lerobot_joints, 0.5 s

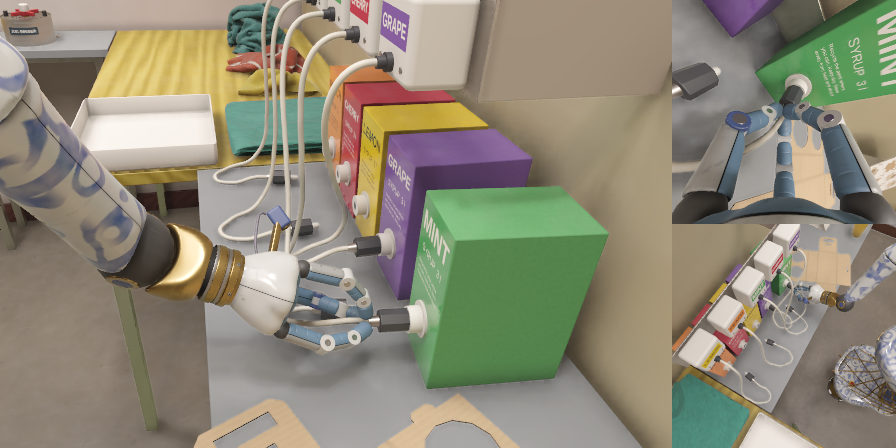R joints 18 55 36 118 14 -56 25, 668 107 70, 91 8 -42, 28 -84 46, 4, tips 0 -10 148, 7 3 144, -10 7 148. Torso joints 516. Camera 603 -339 474, 6 85 -53, 100 -5 4
{"j1.pos": 17.7, "j2.pos": 55.2, "j3.pos": 35.9, "j4.pos": 117.8, "j5.pos": 13.8, "j6.pos": -55.9, "j7.pos": 25.2, "grip.pos": 3, "thumb_x.pos": 0.0, "thumb_y.pos": -9.9, "thumb_z.pos": 147.9, "index_x.pos": 7.2, "index_y.pos": 2.6, "index_z.pos": 144.1, "middle_x.pos": -10.1, "middle_y.pos": 6.5, "middle_z.pos": 148.0, "t1.pos": 515.8}

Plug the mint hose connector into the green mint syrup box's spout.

{"j1.pos": 17.7, "j2.pos": 55.6, "j3.pos": 35.8, "j4.pos": 117.0, "j5.pos": 13.6, "j6.pos": -55.7, "j7.pos": 25.1, "grip.pos": 0, "thumb_x.pos": 0.0, "thumb_y.pos": 0.2, "thumb_z.pos": 143.2, "index_x.pos": 3.9, "index_y.pos": 2.5, "index_z.pos": 142.9, "middle_x.pos": 1.4, "middle_y.pos": -0.8, "middle_z.pos": 142.2, "t1.pos": 515.9}
